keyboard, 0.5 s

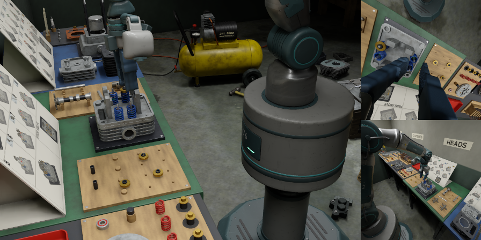R -146 480 995, 7 99 -16, 44 -17 -88, 29. Base. Camera 635, -2 51 86, 100 4 0

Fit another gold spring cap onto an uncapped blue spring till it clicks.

> d50 f22 s107 i1 q11
